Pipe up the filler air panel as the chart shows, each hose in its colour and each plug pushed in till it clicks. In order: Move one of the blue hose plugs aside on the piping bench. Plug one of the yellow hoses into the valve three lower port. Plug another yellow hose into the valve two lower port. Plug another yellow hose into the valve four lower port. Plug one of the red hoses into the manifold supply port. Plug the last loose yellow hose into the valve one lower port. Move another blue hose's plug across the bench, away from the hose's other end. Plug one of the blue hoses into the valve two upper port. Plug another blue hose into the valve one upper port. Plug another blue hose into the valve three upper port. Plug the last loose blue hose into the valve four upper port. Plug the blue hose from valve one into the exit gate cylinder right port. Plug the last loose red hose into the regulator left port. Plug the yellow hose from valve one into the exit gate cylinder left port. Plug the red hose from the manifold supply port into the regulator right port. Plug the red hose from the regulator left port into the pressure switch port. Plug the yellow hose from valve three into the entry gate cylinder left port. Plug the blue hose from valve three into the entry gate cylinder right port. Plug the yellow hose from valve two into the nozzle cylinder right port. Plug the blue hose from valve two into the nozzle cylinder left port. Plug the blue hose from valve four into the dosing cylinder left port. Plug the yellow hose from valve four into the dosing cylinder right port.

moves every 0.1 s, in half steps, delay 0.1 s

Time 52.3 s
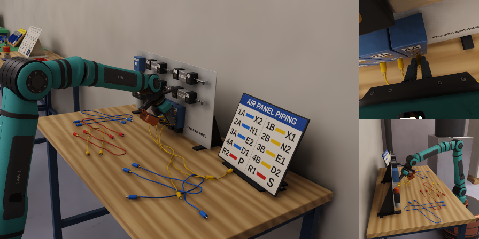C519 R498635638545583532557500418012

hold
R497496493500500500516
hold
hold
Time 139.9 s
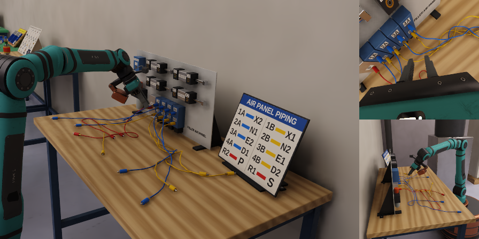C519 R468614635555583499497501400028

R418510524498584500500
R417510524499584502500
R418510525499586503500
R419510526502586504500
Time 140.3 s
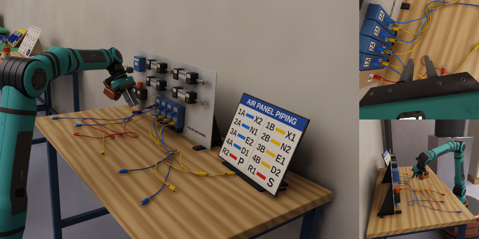C519 R454616639549583474452500412028

R419510525508584507500
R419510523511584509500
R419510523513584510500
R419510524510586506500
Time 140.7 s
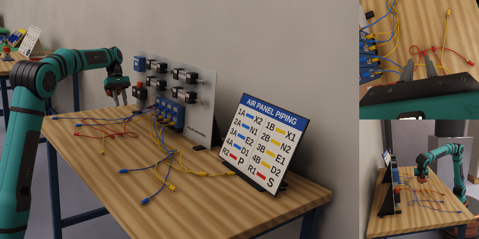C519 R439618645527586456414501450028

R418510527509586504500
R417510526505586503500
R419510525506584503500
R419510526504584502500
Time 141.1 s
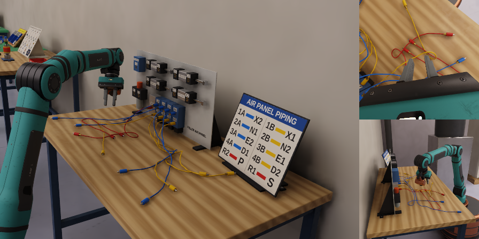C519 R422621650497589454400501509028

R419508525500584502500
R418508526497586505500
R417510526496586506500
R419510525496582509500
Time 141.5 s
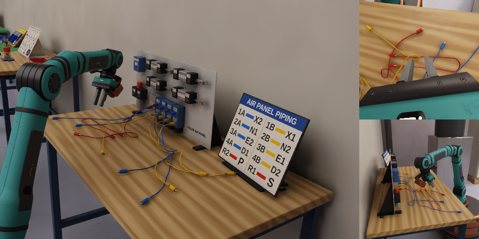C519 R407623655474589462419501559028

R424508525496578511500
R434518521495570512500
R446534518496558512500
R461550513498540508500
